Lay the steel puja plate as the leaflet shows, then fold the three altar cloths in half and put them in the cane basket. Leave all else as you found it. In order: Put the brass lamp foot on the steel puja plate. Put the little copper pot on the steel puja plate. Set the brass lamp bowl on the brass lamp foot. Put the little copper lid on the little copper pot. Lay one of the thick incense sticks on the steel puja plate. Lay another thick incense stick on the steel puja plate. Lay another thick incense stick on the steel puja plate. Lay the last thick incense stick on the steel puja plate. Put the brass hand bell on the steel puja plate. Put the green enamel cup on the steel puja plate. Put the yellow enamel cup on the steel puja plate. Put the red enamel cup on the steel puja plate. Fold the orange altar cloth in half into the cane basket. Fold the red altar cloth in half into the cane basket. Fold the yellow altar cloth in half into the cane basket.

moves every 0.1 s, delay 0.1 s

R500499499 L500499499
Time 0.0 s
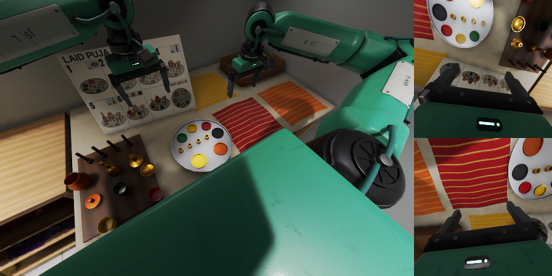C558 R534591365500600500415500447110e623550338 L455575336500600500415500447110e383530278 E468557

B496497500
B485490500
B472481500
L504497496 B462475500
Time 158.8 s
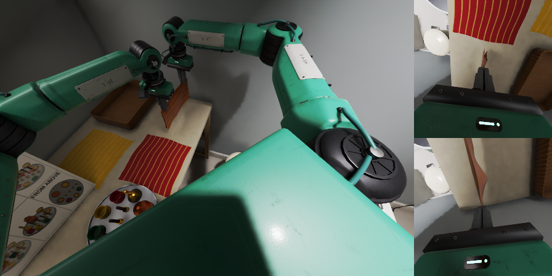C558 R470609402500600499407501536002e557551368 L453610358500600500404500530002e392556288 E468557

hold
hold
hold
hold
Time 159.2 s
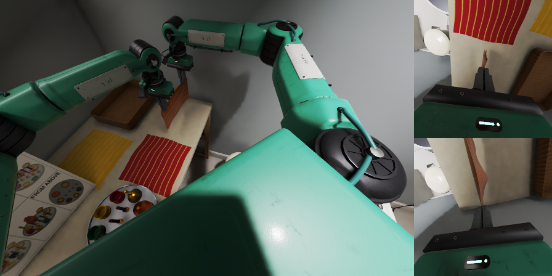C558 R470609402500600500407501536002e557551368 L454610357500600500404500530002e392556288 E468557

hold
hold
hold
hold
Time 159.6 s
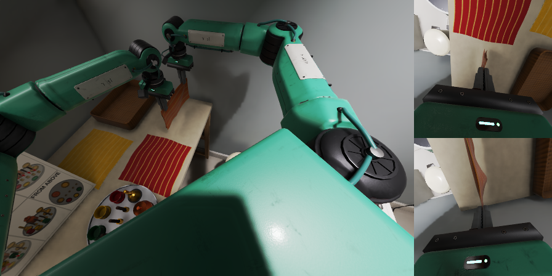C558 R470609402500600500407501536002e557551368 L454610357500600500404500530002e392556288 E468557

hold
hold
hold
hold
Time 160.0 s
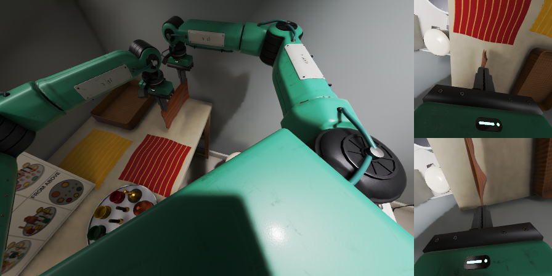C558 R470609402500600500407501536002e557551368 L454610357500600500404500530002e392556288 E468557

hold
hold
B501500503
B506500516
B514501533
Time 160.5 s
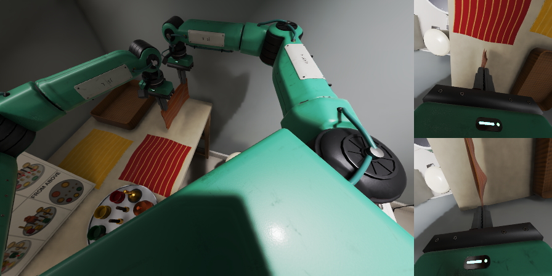C558 R470609402500600500407500536002e555551369 L453610358500600500404500530002e391556287 E468557

R497500500501500500500 B520501546
B521501550
R499499499 B518501543
B511501526
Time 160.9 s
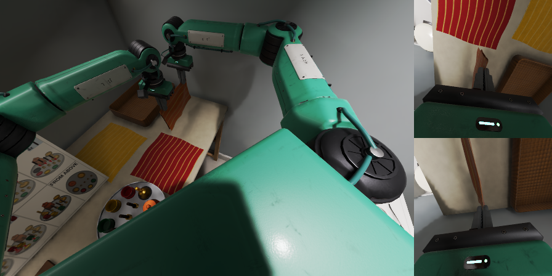C558 R470610402501600500407501536002e558551367 L454610357501600500404501530002e393556287 E468557

hold
hold
L501498499500500501500
L498500500
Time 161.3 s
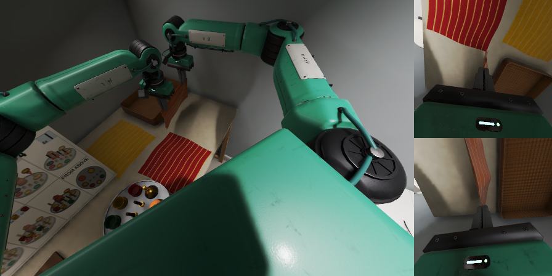C558 R470608402500600500407499536002e557551369 L454609358500600500405500530002e392556288 E468557

hold
hold
hold
hold
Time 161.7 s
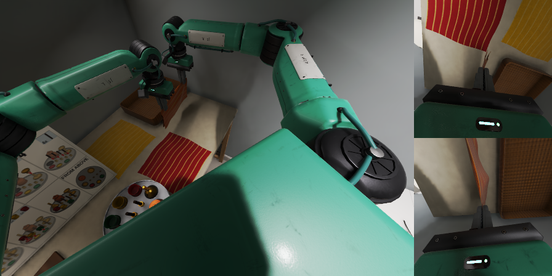C558 R470609402500600500407500536002e558551368 L454610357500600500404500530002e392556288 E468557

hold
hold
hold
hold
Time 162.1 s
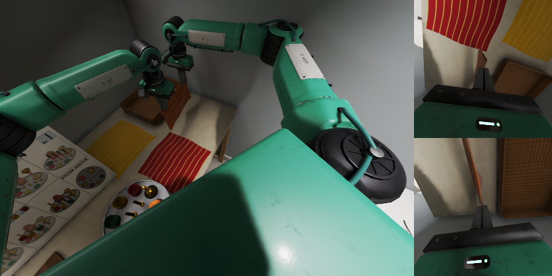C558 R470609402500600500407500536002e557551368 L454610358500600500405500530002e392556288 E468557

hold
hold
hold
hold
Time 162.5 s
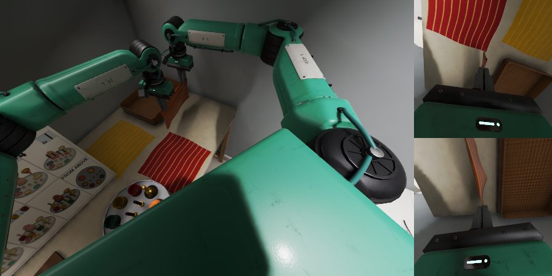C558 R470609402500600500407500536002e557551368 L454610358500600500405500530002e392556288 E468557

hold
hold
hold
hold
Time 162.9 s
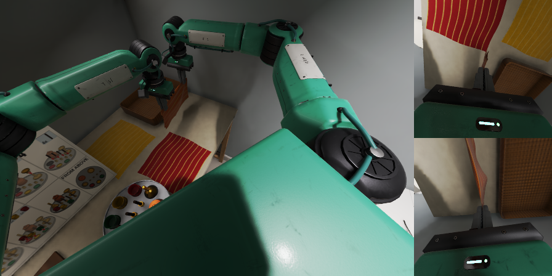C558 R470609402500600500407500536002e557551368 L454610358500600500405500530002e392556288 E468557

hold
hold
hold
hold
